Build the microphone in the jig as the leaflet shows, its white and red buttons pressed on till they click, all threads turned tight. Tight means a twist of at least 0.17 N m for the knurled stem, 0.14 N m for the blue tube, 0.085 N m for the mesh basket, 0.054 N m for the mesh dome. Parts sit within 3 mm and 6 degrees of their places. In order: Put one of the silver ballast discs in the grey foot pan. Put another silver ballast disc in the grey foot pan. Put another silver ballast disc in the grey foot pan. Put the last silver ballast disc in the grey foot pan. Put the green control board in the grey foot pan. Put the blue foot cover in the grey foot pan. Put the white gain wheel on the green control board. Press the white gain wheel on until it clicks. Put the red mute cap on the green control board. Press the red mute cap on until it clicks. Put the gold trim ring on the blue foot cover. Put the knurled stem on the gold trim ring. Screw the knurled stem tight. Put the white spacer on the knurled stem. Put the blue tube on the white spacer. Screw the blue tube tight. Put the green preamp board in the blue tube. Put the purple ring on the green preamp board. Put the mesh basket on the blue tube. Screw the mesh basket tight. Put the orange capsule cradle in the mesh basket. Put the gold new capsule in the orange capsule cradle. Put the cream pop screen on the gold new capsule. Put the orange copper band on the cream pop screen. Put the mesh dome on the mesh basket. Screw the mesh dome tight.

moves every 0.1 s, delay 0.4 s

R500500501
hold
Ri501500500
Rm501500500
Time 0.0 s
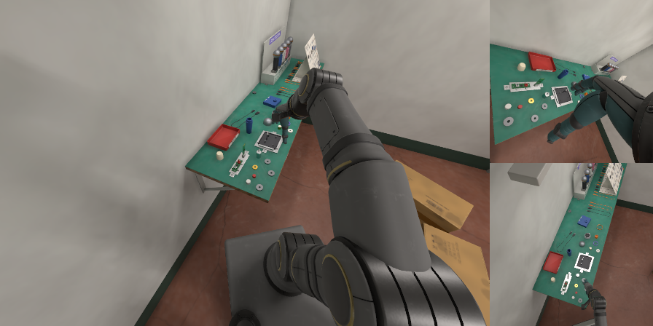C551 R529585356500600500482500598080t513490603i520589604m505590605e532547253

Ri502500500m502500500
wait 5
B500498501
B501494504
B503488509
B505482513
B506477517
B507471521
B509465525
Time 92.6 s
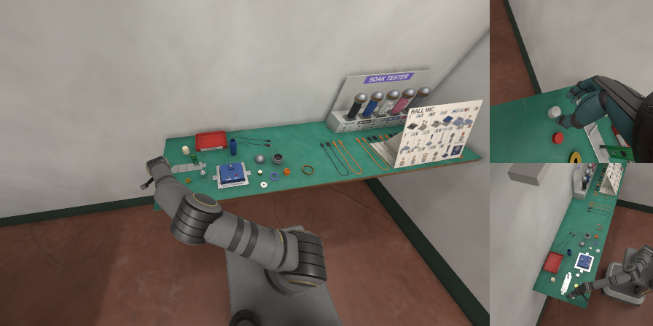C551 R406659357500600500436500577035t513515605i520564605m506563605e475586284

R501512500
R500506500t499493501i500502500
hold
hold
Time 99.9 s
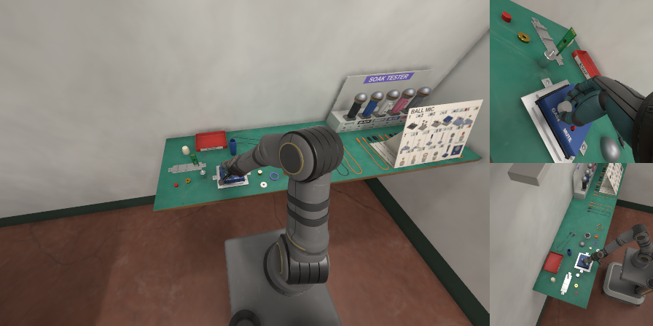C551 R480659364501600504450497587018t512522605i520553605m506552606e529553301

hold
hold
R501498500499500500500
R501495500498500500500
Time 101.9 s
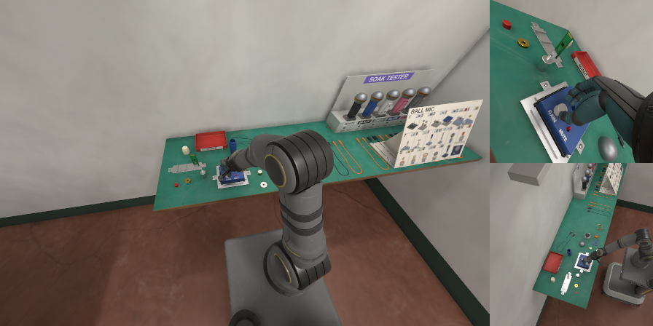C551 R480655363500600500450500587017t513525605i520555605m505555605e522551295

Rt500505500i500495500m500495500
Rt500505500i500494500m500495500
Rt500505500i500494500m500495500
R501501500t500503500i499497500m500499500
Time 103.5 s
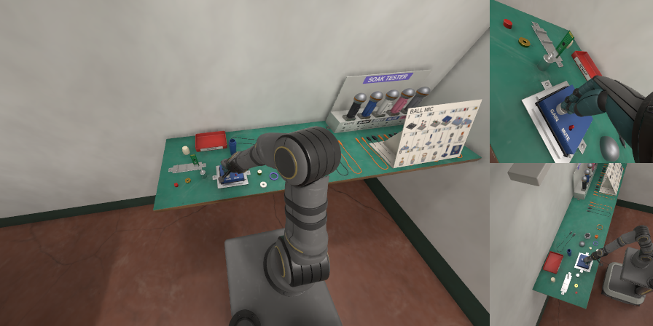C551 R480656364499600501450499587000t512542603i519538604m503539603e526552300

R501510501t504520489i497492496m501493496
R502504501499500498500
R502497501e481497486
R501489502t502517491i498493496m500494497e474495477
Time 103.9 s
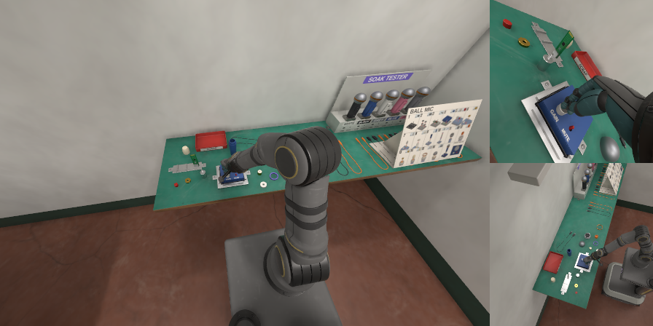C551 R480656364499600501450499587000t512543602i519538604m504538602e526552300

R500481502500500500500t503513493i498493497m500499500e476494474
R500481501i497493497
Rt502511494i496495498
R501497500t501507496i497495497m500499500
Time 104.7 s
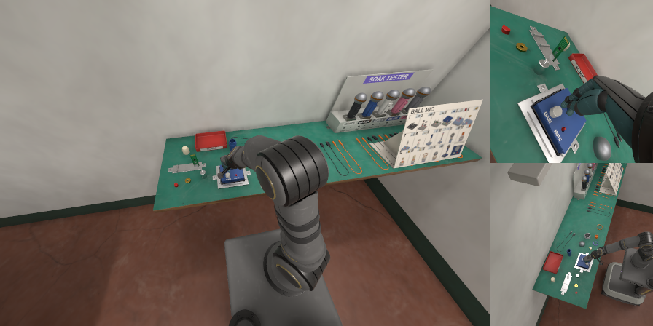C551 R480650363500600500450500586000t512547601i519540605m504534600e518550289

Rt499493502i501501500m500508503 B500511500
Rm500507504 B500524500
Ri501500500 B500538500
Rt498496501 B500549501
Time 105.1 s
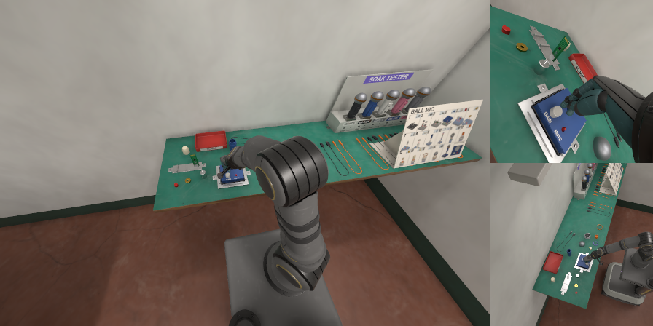C551 R480650363500600500450500587000t512546601i520540605m504534600e517550289

B500556501
B500560501
Rm499507504 B501561500
Ri501501500 B501560500
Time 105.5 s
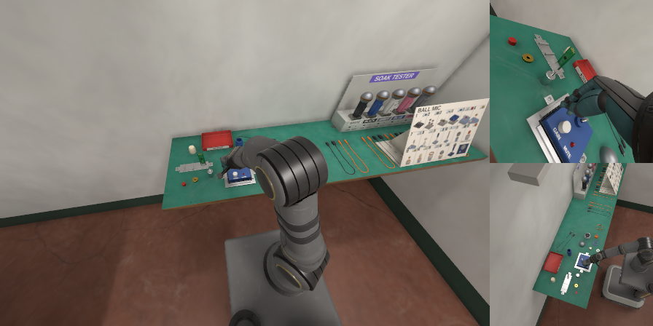C551 R480650363500600500450500586000t513544601i521540605m504535600e517550289

Rt497496500 B500555500
B500546501
B500535501
Rm499507505 B500522500
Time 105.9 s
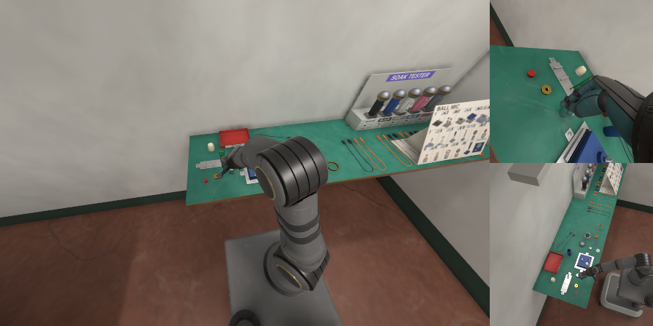C551 R480650363500600500450500587000t513544601i522540605m504535600e518550289

Rt496496501i502502501 B500509500
hold
hold
R498503501500497500500t496494501i502503501m498509505 B500501500
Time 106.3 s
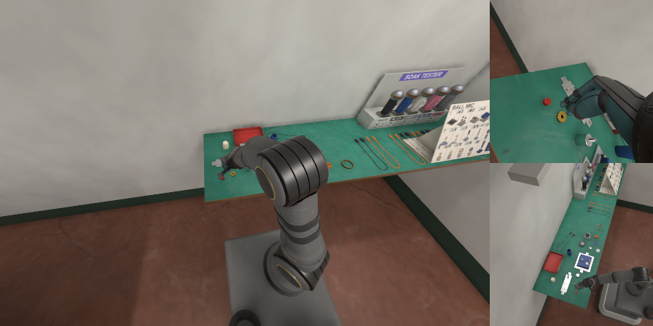C551 R481650363500600500450500587000t513544600i522539605m504534600e519550289

R496507502500493500500t496486502i502509502m498515506
R494511505500488500500t496477503i503516503m497523506
R493514506500484500500t496475503i501518503m498523505
R491515507500482501500i500511501m500516501
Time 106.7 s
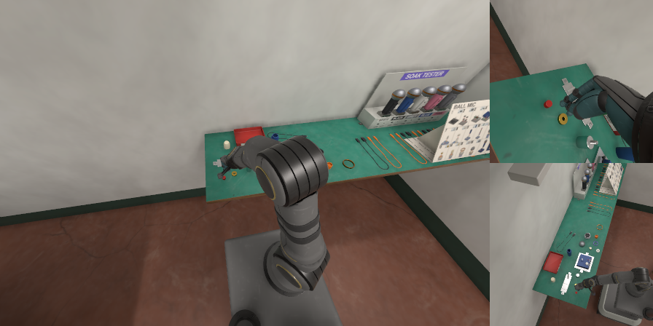C551 R480651363500600500449500586000t513544600i523540605m504534600e517550290

R491516506500482501500t500492501i500510500m501507500
R493513506500486501500t501497501i500509500
R495509504500490500500t502499501i500508499m502501500
Ri499506499m502500500
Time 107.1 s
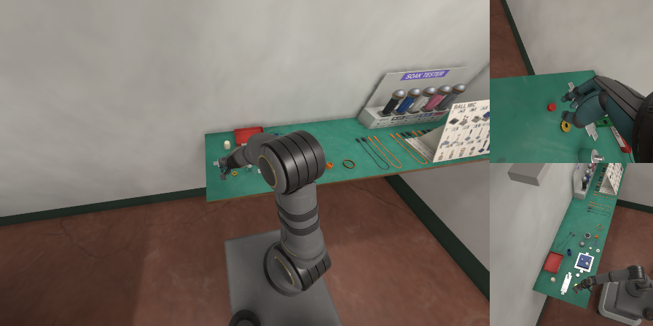C551 R477656365500600500434500575022t509521602i524554608m502557606e519553297

R500501501500498500500i498503498
Rt501501501i498499498
Rm501500500
hold
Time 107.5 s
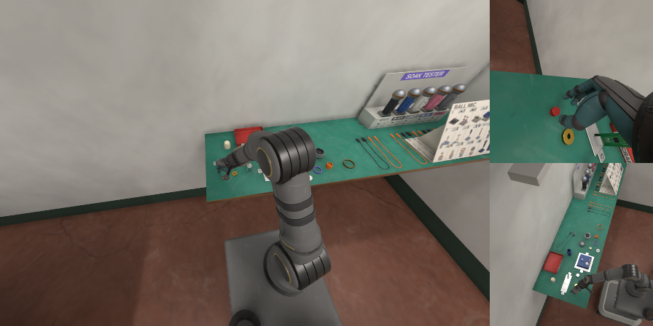C551 R475660366500600500424500565030t511518603i523560608m504560606e519556303

Rt501501500i499500499
hold
R500500500t501500500
hold
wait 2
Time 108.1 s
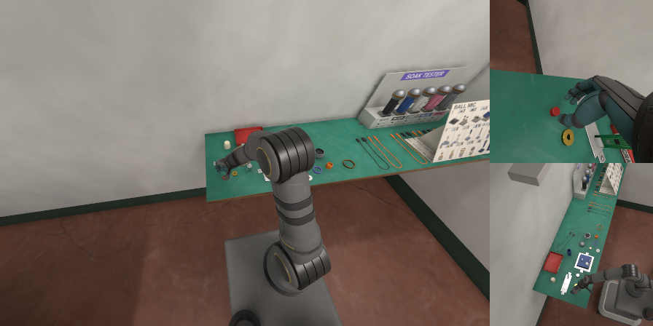C551 R475660367500600500424500565028t512519604i520560605m505560606e519556303

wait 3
R500505500
R500511500
R501517500
R501518501
R501516500
R500512500
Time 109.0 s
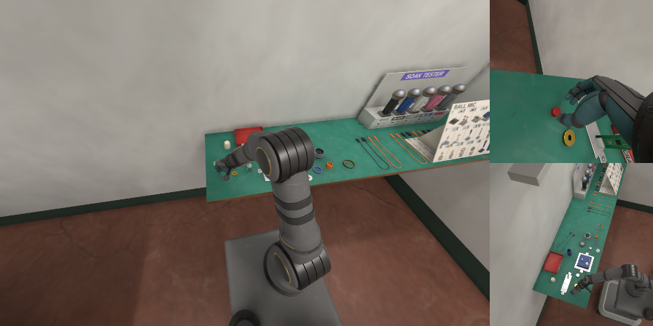C551 R475662366500600500424500565028t512519604i520560605m505560606e519557304

R500506500501500500500
hold
hold
hold
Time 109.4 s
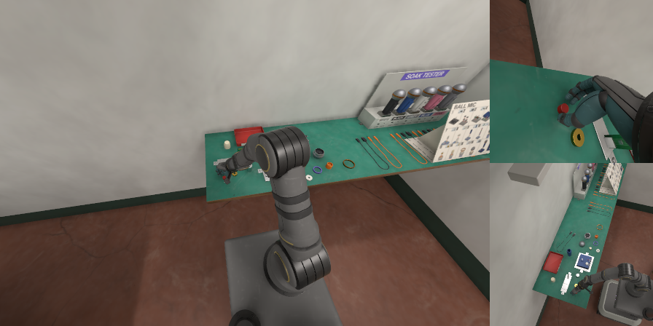C551 R475668366500600500424500565028t512519604i520560605m505560606e519559308

Rt500502500i500498500m500496499
Rt500504500i500495500m500494499
Rt500504500
Rt500504500i500495500m500495500
Rt500504500i500495500m500496500
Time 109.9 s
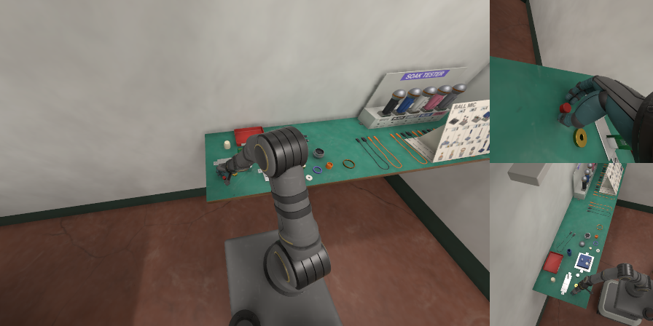C551 R475668366500600500424500565027t512519604i520559605m505560606e518560308

Ri500495500m500496500
Rt500504500i500495500m500496500
Rt500499500i500495500m500496500
Rt500502500i500499500m500500499
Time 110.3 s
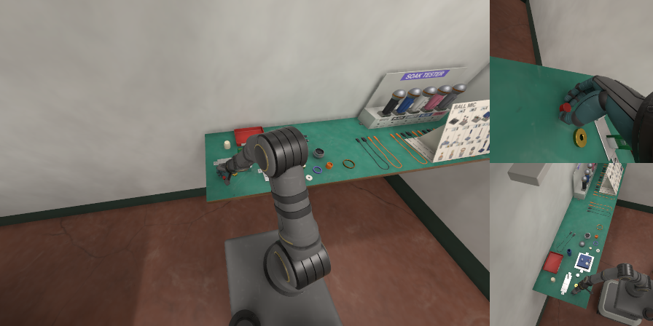C551 R475668366500600500424500565016t513524604i520553605m505553605e518560308

Rt501507498i499498499m500499499
R501499501t501509498
R501495501t501509498i499497499m500497500
R501489500t501507498i499495498m500496499
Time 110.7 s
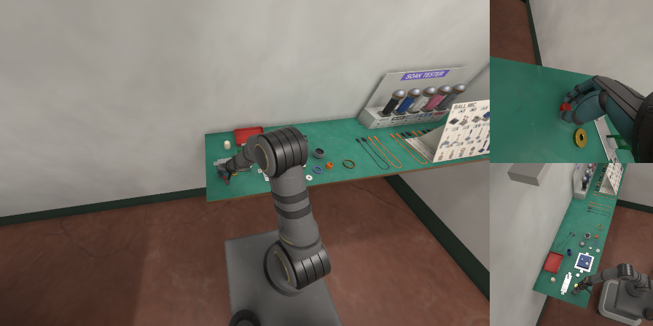C551 R475668366500600500424500565013t512524605i520550606m505550605e518560308

R501484500
R500483500
R500488500i500496499
hold
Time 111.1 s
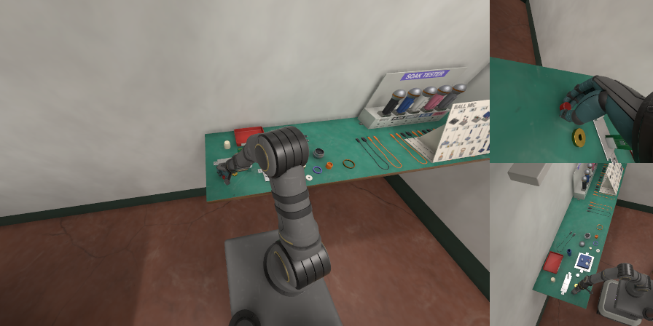C551 R475667367500600500424500565011t513527604i520551606m505551605e519559307

hold
hold
R508497501500503500500
R517493502500506500500
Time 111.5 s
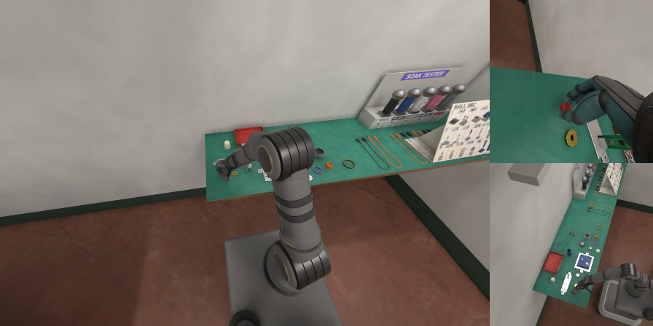C551 R475662366500600501424500565011t513526604i520550605m505550605e519557305

R530488504500511500500
R540484506500515500500
R551480507500520500500
R558478507501522500500
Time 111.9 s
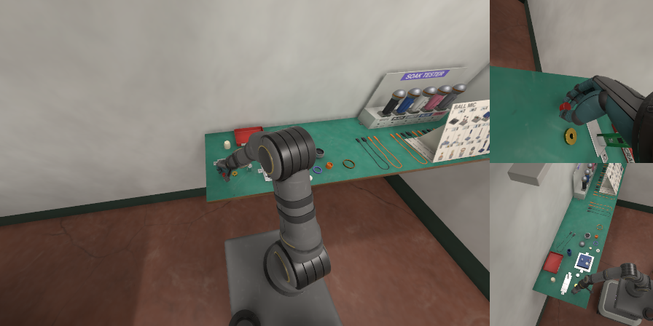C551 R477661367500600501426500567011t513526604i521550605m505550605e521556304

R562481508501524500500
R564487508500525499500
R565493509500526499500
R565496509500526499500
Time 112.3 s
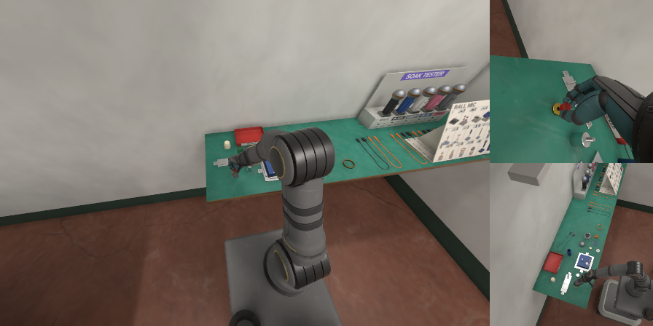C551 R494654369500600501444499583011t513526604i521550605m505550605e526551296

R566498508501526499500
R564499508501525499500
R559499508500523499500
R551499507500520499500
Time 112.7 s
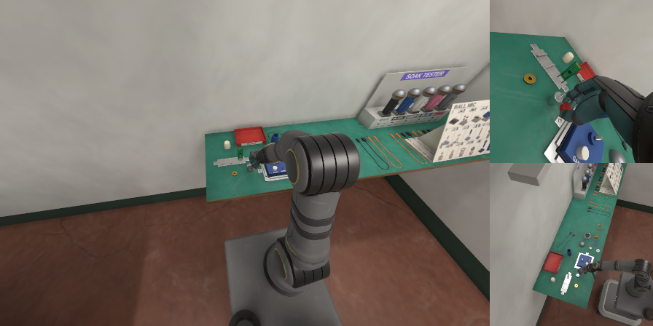C551 R518650372501600501473499596011t513526604i521550605m505550605e530549292

R538499506500515499500
R526500504500510499500
R514500502500505499500
hold
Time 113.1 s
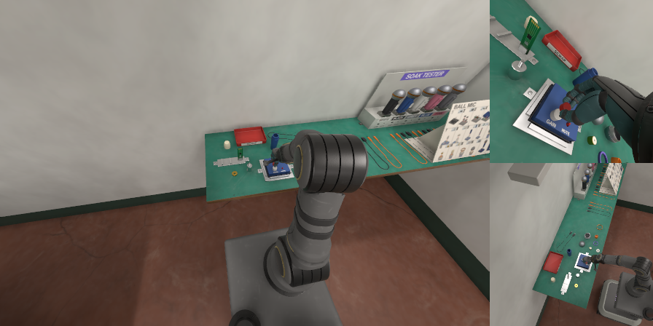C551 R541650375502600502503498600011t513526604i521550605m505550605e532549293

hold
hold
hold
hold
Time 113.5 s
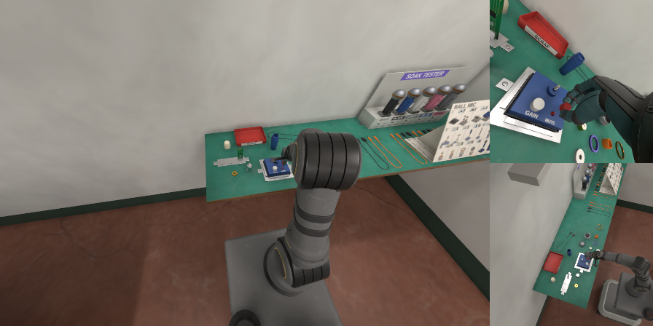C551 R548650376503600502512498599011t513526604i521550605m505550605e532549294

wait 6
R500505500
R500509499500500501500
R500512498501500502500e506503506
R500513499e496504509
R500515500502500500500e488506513
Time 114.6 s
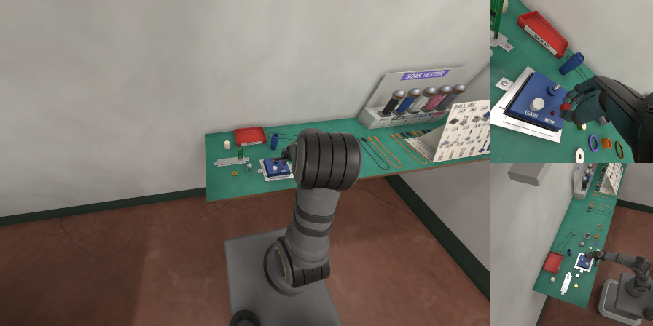C551 R547650376503600502512498599011t513526604i521550605m505550605e532549294

R501513502e487506513
R502510501
R501507501
R500506500
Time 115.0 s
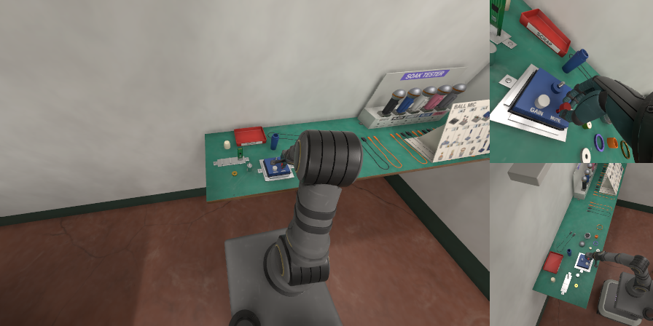C551 R547655375501600502512498599011t513526604i521550605m505550605e532551297

R501505500
hold
hold
Rt501506499i499496499
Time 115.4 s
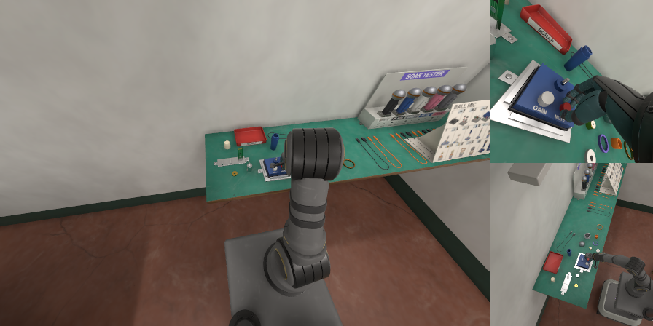C551 R547659376502600503512497599011t513526604i521550605m505550605e529553300

Rt500503499i499498499m500499499
Rt500499500i500501500m500501500
hold
Rt500499500i500502500m500502500
Rt500498500i500503500m500503500
